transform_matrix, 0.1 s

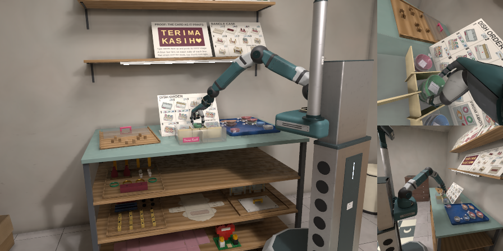R 689 301 95, -2 1 -100, 92 40 -2, 41, tips 15 7 125, 15 81 125, 7 44 65. Base. Camera -766 1223 466, 84 -49 -22, -51 -86 -3
matrix: -0.400 0.916 -0.022 0.689 0.916 0.401 0.008 0.301 0.016 -0.017 -1.000 0.095; gripper: 0.041; thumb: 0.015 0.007 0.125; index: 0.015 0.081 0.125; middle: 0.007 0.044 0.065
base: 0.000 0.000 0.000

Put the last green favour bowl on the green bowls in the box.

matrix: -0.402 0.915 -0.022 0.690 0.915 0.403 0.012 0.300 0.020 -0.015 -1.000 0.086; gripper: 0.025; thumb: 0.015 0.013 0.125; index: 0.015 0.075 0.126
